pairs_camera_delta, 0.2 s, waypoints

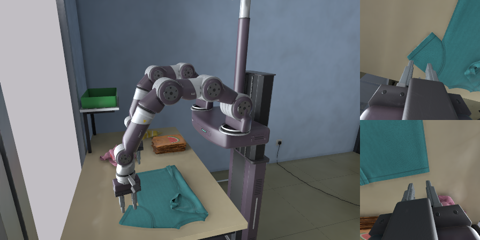R -245 228 1187, 1 95 30, -94 11 -32, 32. L -199 336 849, 0 95 30, 91 -13 39, 34. Base. Camera 639, 0 -95 -30

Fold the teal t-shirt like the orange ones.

R: position x=-1 y=+18 z=-11 rotation rx=+0.0 ry=-0.6 rz=+0.3 | L: position x=-8 y=+13 z=+2 rotation rx=+0.1 ry=-2.5 rz=-0.3 | base forward=+0 left=+0 turn_left=+0.0
